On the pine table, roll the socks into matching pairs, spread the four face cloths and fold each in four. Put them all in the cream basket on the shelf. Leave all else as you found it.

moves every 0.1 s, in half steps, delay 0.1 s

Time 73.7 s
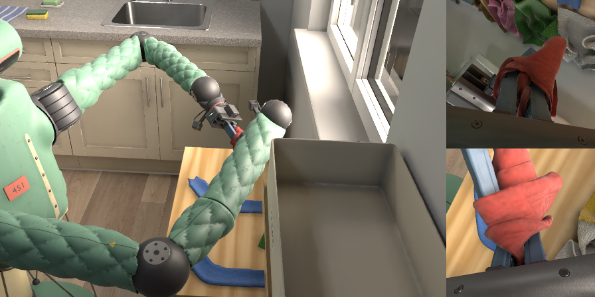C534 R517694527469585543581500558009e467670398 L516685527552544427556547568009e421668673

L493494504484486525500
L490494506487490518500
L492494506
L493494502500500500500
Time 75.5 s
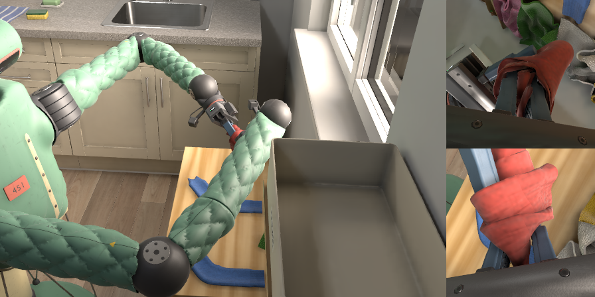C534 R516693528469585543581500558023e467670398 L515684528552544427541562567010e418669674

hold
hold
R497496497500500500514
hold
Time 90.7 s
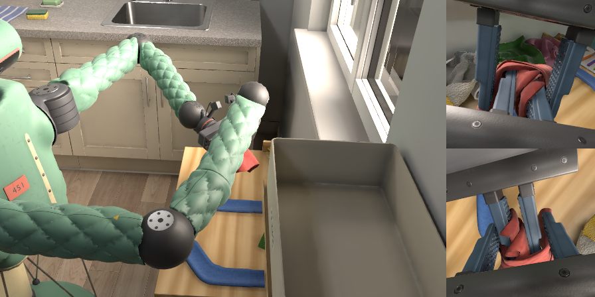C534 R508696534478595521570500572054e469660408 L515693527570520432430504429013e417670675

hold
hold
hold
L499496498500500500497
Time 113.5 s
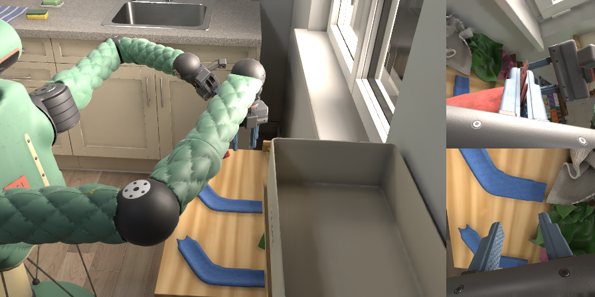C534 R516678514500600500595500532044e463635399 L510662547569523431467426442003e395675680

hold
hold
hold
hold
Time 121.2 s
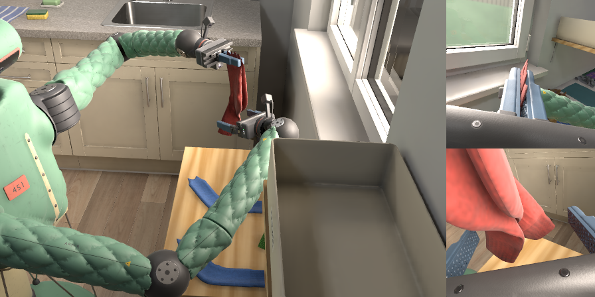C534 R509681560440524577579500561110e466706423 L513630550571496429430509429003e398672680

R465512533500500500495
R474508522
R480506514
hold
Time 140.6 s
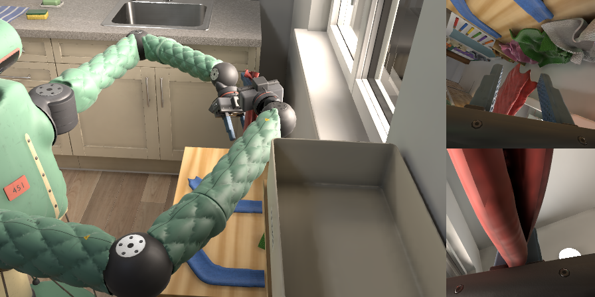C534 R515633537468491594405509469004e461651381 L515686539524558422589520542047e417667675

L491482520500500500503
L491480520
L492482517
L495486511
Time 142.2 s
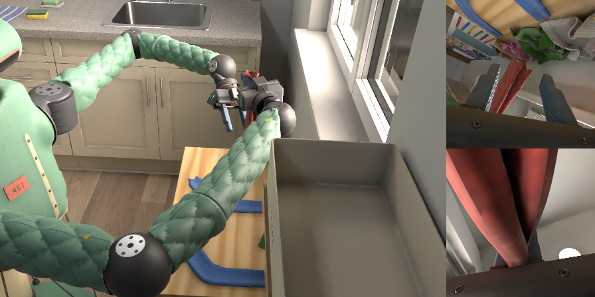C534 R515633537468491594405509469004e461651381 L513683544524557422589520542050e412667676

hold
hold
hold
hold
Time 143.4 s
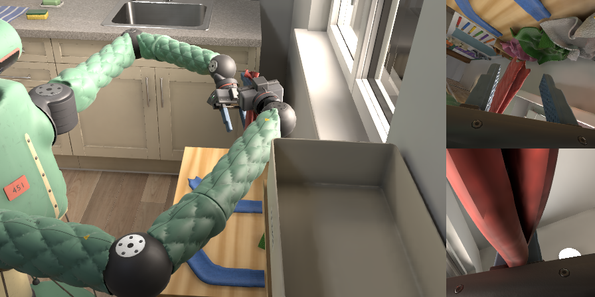C534 R515633537468491594405509469004e461651381 L513683544524557422589520542050e412667676

hold
hold
hold
hold
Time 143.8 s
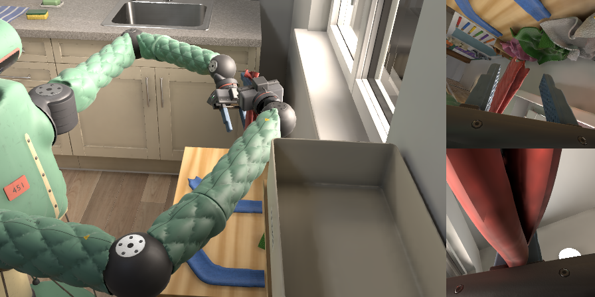C534 R515633537468491594405509469004e461651381 L513683544524557422589520542050e412667676

L506500485493500496500
L513506470487500493497
L519512457483498492500
L520514451483498492500
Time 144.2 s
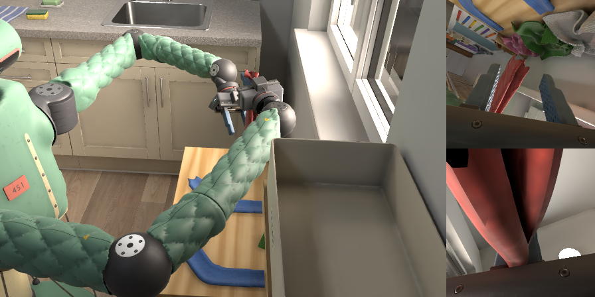C534 R515633537468491594405509469004e461651381 L516684539526551418589520540047e415667675

L520514451483498492500
L522510454483498492497
L518508459483498492500
L514506468485498492500
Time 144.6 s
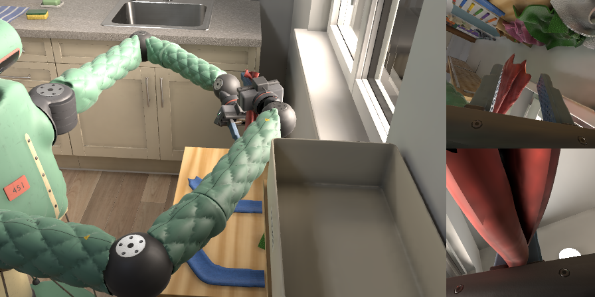C534 R515633537468491594405509469004e461651381 L521688529530539413590519539044e422668673

L504500483491500496500
L499498494
hold
hold
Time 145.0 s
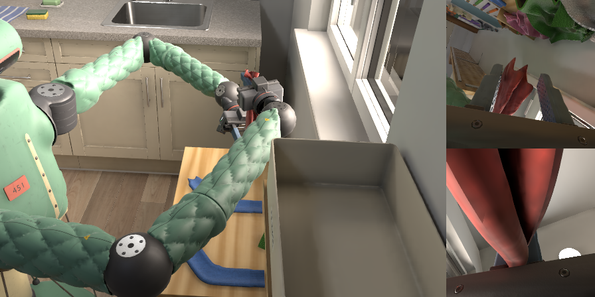C534 R515633537468491594405509469004e461651381 L522688527530535411590519538044e423668672

hold
hold
L497496497
hold
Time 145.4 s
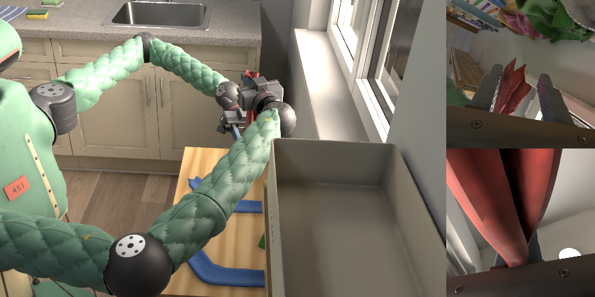C534 R515633537468491594405509469004e461651381 L522688527530535411590519538044e423668672

hold
L497496497
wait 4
L496494501500500500480
L493490502500500500460
L493490502500500500462
L496492501
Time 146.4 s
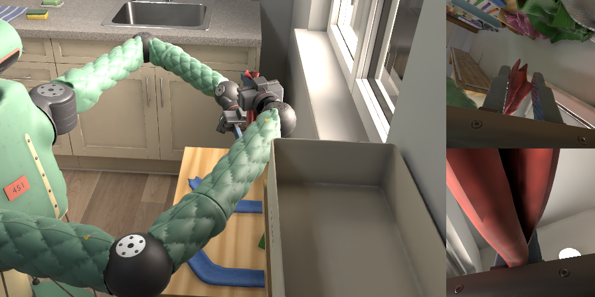C534 R515633537468491594405509469004e461651381 L521688528530535411590520538006e423668673

hold
hold
L499496498
R501494496 L499496498501500496500
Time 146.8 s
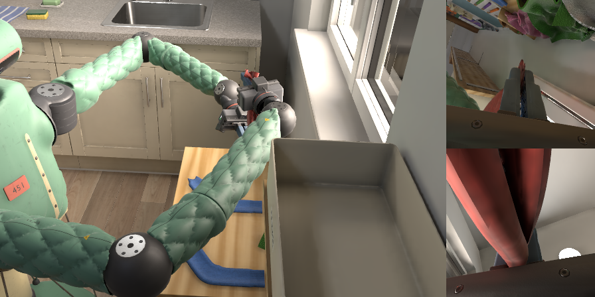C534 R515633537468491594405509469004e461651381 L521687528530535411590520538003e422668673

R516480485499498504500 L498496500506504483500
R531468475499496506500 L496496501514508468500
R531476473498496508500 L496496501518508461500
R520494478498498510500 L498496501518508459500
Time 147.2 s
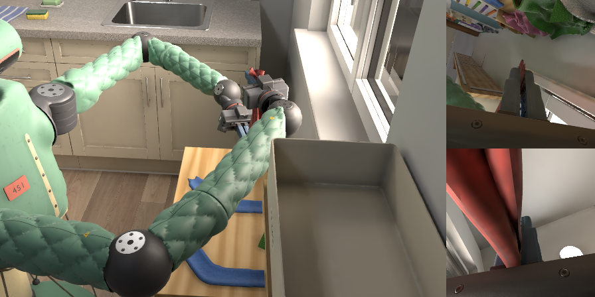C534 R519630535467491594406507467004e461649382 L522687528532535412593508536003e422668673

R514502485498498510500 L497496503518510459500
R515504487498496508500 L497494503518510459500
R514504491498496508500 L495494503520510462500
R514504493498496510500 L495496503520510462500
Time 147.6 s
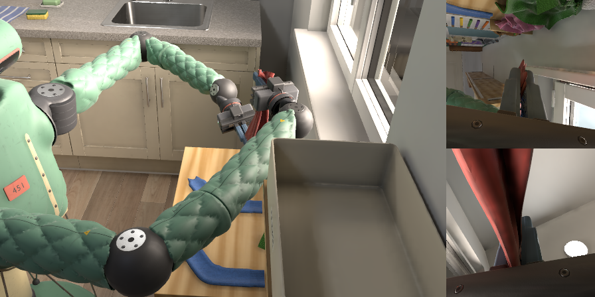C534 R523631531465490593406500465004e461649383 L521687529537536414593476529003e421668673

R515504496496496509500 L497494503520510460500
R515506497496496509500 L497494503520510460500
R514504501496496509500 L495494503520510460500
R517506504496496509500 L497496503520510462500
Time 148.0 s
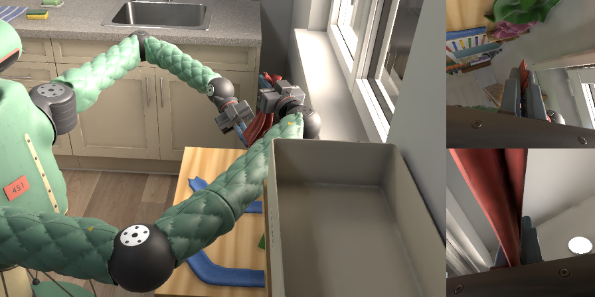C534 R527632531463490592408493462004e463649387 L521686530542537417581444515003e419668674

R518506509495496511500 L497496503522510462500
R499498498500500500500 L497498495497498505500
L498498493
hold
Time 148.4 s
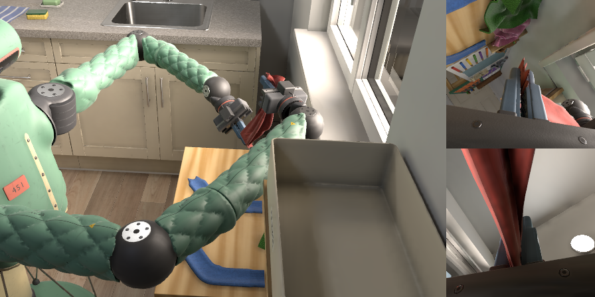C534 R528633531463490592408491462004e463649387 L521686531544537418573433509003e418668674

hold
hold
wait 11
R495504513498502501500 L490496508507502489500
R491510527497506503500 L483496519514506477500
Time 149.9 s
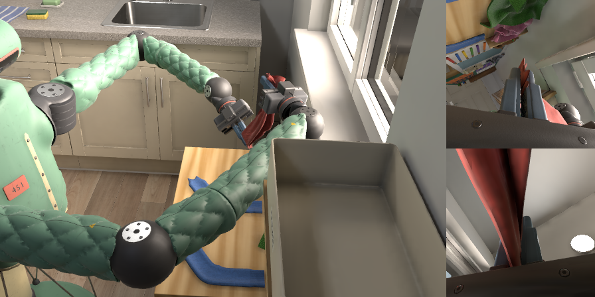C534 R528633531463489592408491462004e463649387 L521686531543537418577437512003e419668674

R485508536499506506500 L480496524518506469500
R488502534499504506500 L480494522518506469500
R492502533497504505500 L481494518518508469500
R497502528497504505500 L486494517517508471500
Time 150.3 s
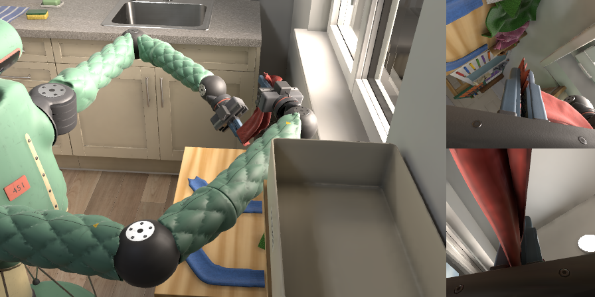C534 R527635538466489593407487465004e464650389 L518686535547538420564423501003e412667676

R502504525498502508500 L490496514519508472500
R504504526498500508500 L491496512519508472500
R505504524496500507500 L493496511519508472500
R503502521496498509500 L494494509517506471500
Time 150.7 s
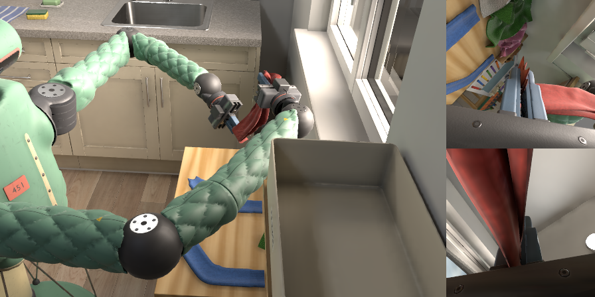C534 R528637544468489594408482466004e465650394 L516686539550538422547412487003e407666678

R504502519496498509500 L494494507519506472500
R503504521496498509500 L494496507519508474500
R503506521496498509500 L496496507521508472500
R503506521495498511500 L496494507521508472500
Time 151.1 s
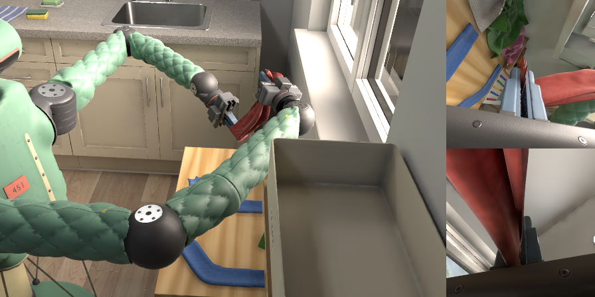C534 R529638549467490594409475466004e466649399 L515685541554538425527408473003e404665678

R503506521495498511500 L497494505521508474500
R505508520495498511500 L495494505519508474500
R505510520495498511500 L497494505521508472500e502508500
R505510522495496511500 L497492505521508472500
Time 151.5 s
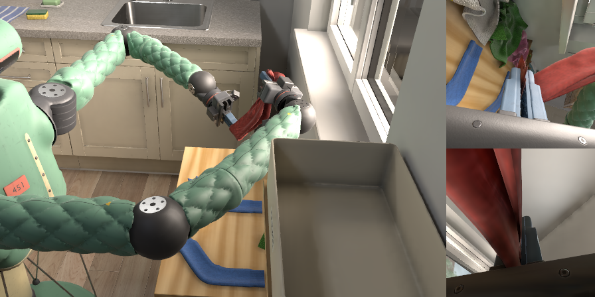C534 R530640553467491594412467465004e467649404 L515685543557538427508409459003e402665679

R503510521496496509500 L497492503521508474500
R503510521496498509500 L497494503523508475500
R501512521495498511500 L498494501523510473500
R503512521495498511500 L496494501523510475500
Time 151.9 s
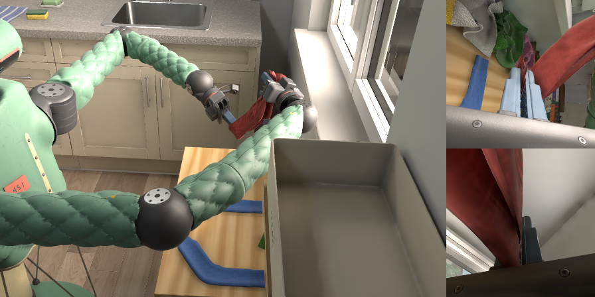C534 R532643558465491593416460465004e468649410 L515684544560538430488417445003e401665679

R503514523493496511500 L495494503523508475500
R500514525493496511500 L497494503523508475500
R499512522495496511500 L497494503521508474500
R499512522495496511500 L498494501523508475500
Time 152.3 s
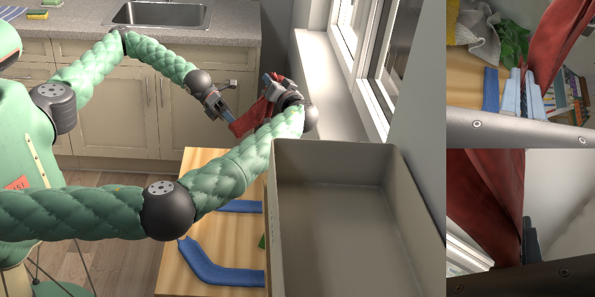C534 R533647563463492593420451464004e469649416 L515683545563538432470431434003e400665679

R497512520493496511500 L498492501523508475500
R496512517493496511500 L498492501523508475500
R496512517493496513500 L497492503523508475500
R493512519493496513500 L497492503523508475500
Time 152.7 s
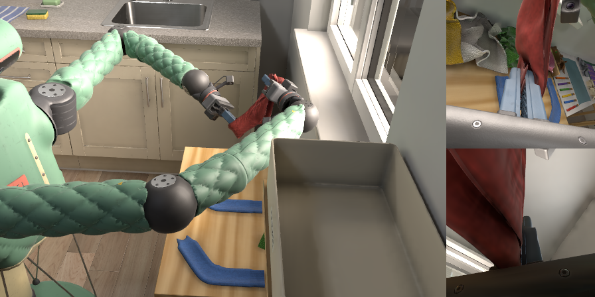C534 R533650568461493592425444464004e470650422 L515683546565537434455449427003e399664679

R493514519493496513500 L498494501523508475500
R492514517493496511500 L498494501525508475500
R492514517493496511500 L498494501525508475500
R492514515493498511500 L498492501525508475500
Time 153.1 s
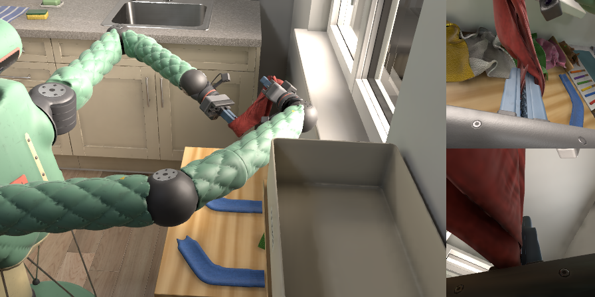C534 R532654572459494591432436465004e470650427 L515682547568536436443471423003e398664680

R490516514493498511500 L498492500524508477500
R491516512494496509500 L498492500524508477500e506504499
R490516514494496509500 L498494501525510475500e505506497
R491514512496496509500 L498494501525510475500
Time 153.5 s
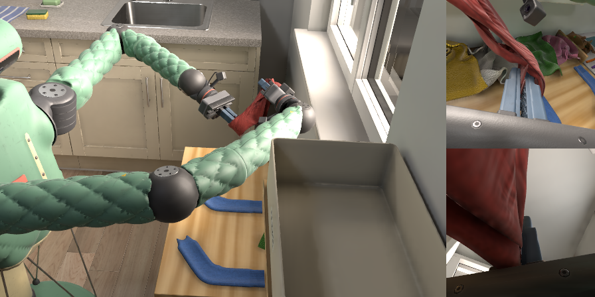C534 R531658575457495590438429467004e470651430 L515681547571535438436495424003e398664680

R489512510496498507500 L496496501524508477500
R490512508497498505500 L496494499524508477500
R490512506495498505500 L498494500526510478500
R490510506497498505500e499504529 L498494500526510478500
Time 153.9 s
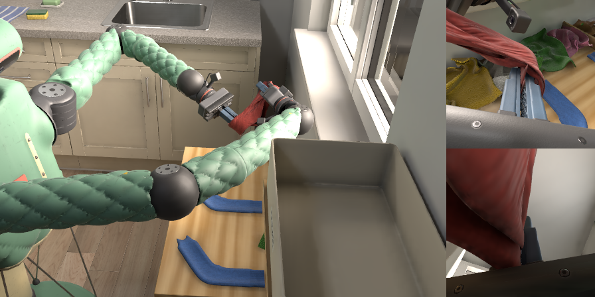C534 R530661578456496590442425468004e470652433 L515680548572533440432519429003e397664680

R493504502497498503500e500506527 L498496500516506485500
Re500508525 L497496497
hold
hold
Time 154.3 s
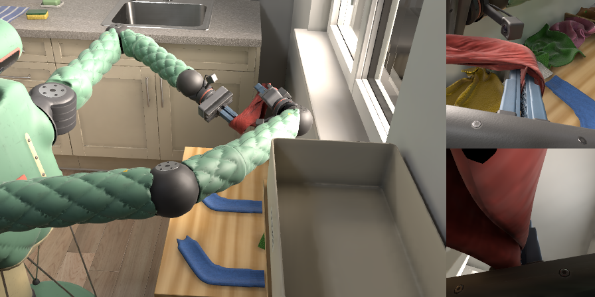C534 R529663579455497589444423469004e470651434 L515680548573533440432534435003e397663680

hold
R496500499 L498496500511504490500
R496502501500498502500 L498496500521508482500
R496504501 L498496500526510478500
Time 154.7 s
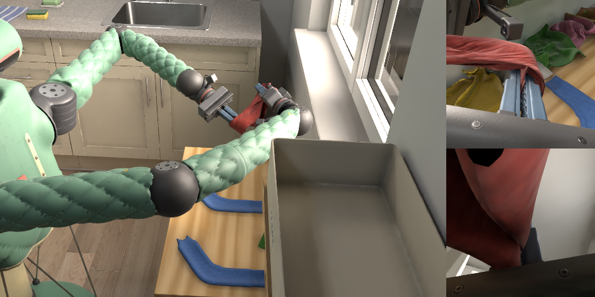C534 R529663579455497589444423469004e470651434 L515680548573533440432537437003e397663680

R496502499498496501500 L498496500526510478500
R497502497 L496494499526510478500
R494502499498496501500 L497496497526510478500
R494502499 L497496497528510478500
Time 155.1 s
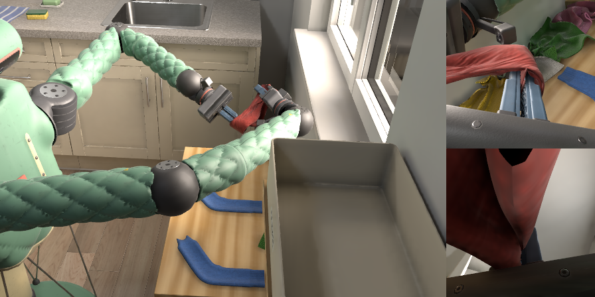C534 R529665579453498588446422469004e470652436 L515680548574532441436561453003e397662680

R494502499 L498496500528510478500
R492502498498498501500 L498494500526510478500
R492502498498496501500 L499494498526510478500
R492502498 L496496499526508478500
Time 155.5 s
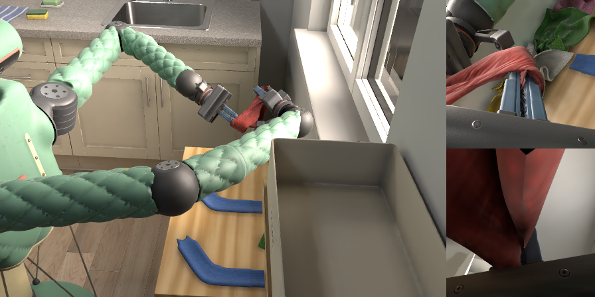C534 R528666579451498587447421469004e470652436 L515680548575532442443576468003e397661680

R492502498500498502500 L496496499528510478500
R491502496500498502500 L498494500528510478500
R491502496 L499494498526510478500
R493502496498498500500 L497496497526510478500e504504501
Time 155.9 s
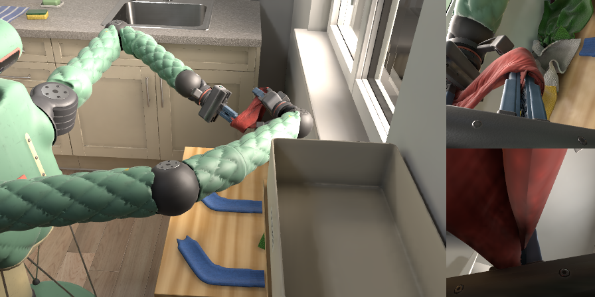C534 R527667579450498586448421468004e470653436 L516679549576531443456590490003e397659680

R492502498 L496496499528510478500
R492502498498498501500 L498494500528510478500
R491504496 L498496500528510478500
R493502496500498502500 L498494500528510478500
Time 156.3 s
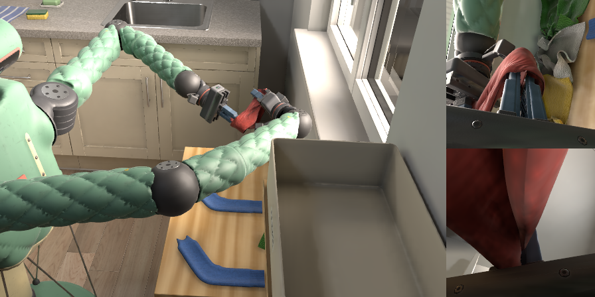C534 R526668578449499586449420469004e470652436 L515679549577530443469595509003e397659680

R493500496 L496494499528510478500
R493498496498496500500 L496496499528510478500
R493498494 L496496499526508478500
R491496494498498501500 L498496500526508478500
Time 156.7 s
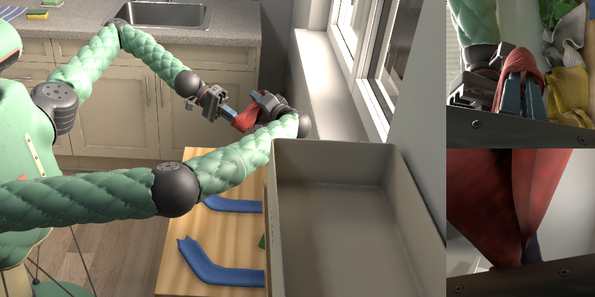C534 R525669578447500585450420468004e470653436 L515679549577529444486594530003e397658680

R491496494 L499494498528510478500
R493496494 L499494498530510478500
R493496494500498500500 L496496499530510478500
R493496494 L496496499528510478500e504504499
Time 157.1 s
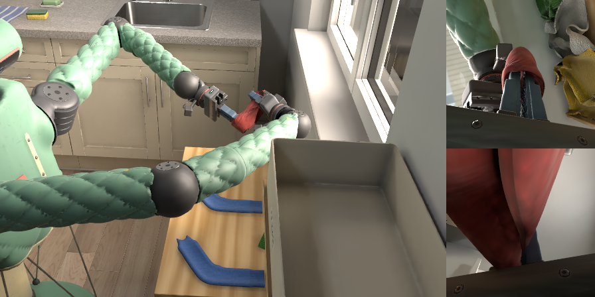C534 R524669577447500585450419469004e470652435 L516679549578528444503588548003e397656679

R491496494500498502500 L496496499528510480500
R491498494500498502500 L499496498528508480500
R492498492 L499498498528508478500
R492498492500498500500 L497496497528510478500
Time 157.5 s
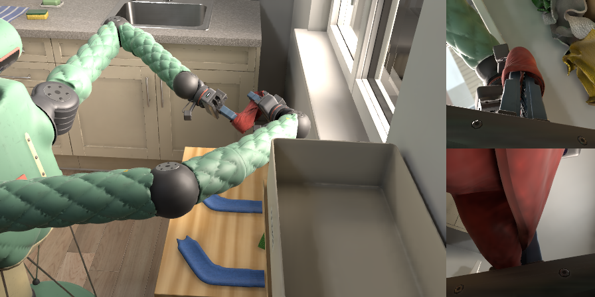C534 R523669576445500584451419468004e470652433 L515679549579528445520573566003e397656679

R492498492 L496496499528510478500
R491498494500498502500 L496496499530510478500
R492498492500498502500 L496496499528508480500
R490498491 L498496500528508480500
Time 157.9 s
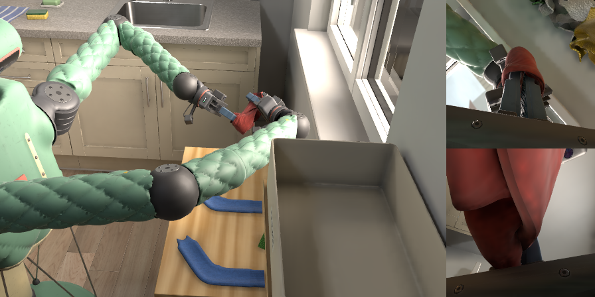C534 R522670574445500583452418468004e470652432 L515679549579527445534556576003e396654679

R490498491500498500500 L499496498528510478500
R492498492 L497496497530510478500
R494500492500498500500 L496496499527508482500
L496496499517504488500
